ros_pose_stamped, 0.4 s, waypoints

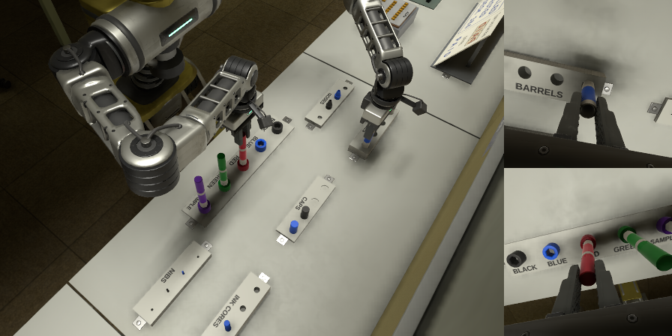R 294 -22 141, 0 0 -100, -1 -100 0, 18. L 534 229 90, 0 0 -100, -1 -100 0, 18. Base. Camera 667 -479 906, -33 43 -84, 80 60 0
right_pose: {position: {x: 0.2937, y: -0.0223, z: 0.1409}, orientation: {x: 1.000, y: -0.003, z: 0.002, w: 0.001}}
right_gripper: {position: 0.0185}
left_pose: {position: {x: 0.5338, y: 0.2290, z: 0.0898}, orientation: {x: -1.000, y: 0.007, z: 0.000, w: 0.001}}
left_gripper: {position: 0.0185}
base: {forward: 0.0000, left: 0.0000, turn_left: 0.000}

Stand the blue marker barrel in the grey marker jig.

right_pose: {position: {x: 0.2937, y: -0.0224, z: 0.1418}, orientation: {x: 1.000, y: -0.007, z: 0.000, w: 0.002}}
right_gripper: {position: 0.0335}
left_pose: {position: {x: 0.5343, y: 0.2291, z: 0.0898}, orientation: {x: -1.000, y: 0.007, z: 0.000, w: 0.001}}
left_gripper: {position: 0.0157}
base: {forward: -0.0006, left: 0.0000, turn_left: 0.000}
